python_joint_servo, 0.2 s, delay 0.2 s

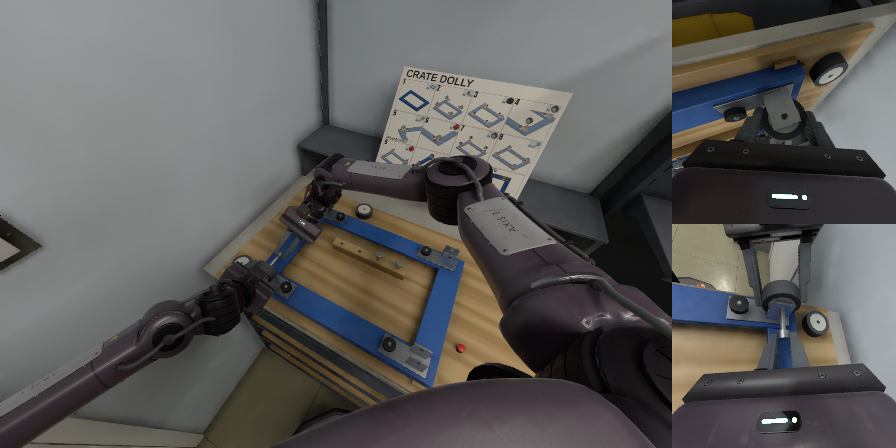R joints 81 22 -105 55 -51 50 -7, 566 -26 83, -24 72 -65, 69 60 41, 16. L joints 45 46 -77 116 -16 -48 46, 515 32 81, 68 -35 -65, 70 59 41, 59. Torso joints 773. Base. Camera 132 -27 643, 63 -23 -74, -34 -94 0
right.servo_j([1.420, 0.378, -1.830, 0.951, -0.894, 0.878, -0.119])
right.gripper.move(0.016)
left.servo_j([0.784, 0.808, -1.337, 2.017, -0.287, -0.840, 0.796])
left.gripper.move(0.059)
torso.move(0.773)
base.move(0.000, 0.000, 0.000)

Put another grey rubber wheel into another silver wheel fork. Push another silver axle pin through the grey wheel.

right.servo_j([1.415, 0.387, -1.817, 0.975, -0.894, 0.860, -0.111])
right.gripper.move(0.000)
left.gripper.move(0.049)
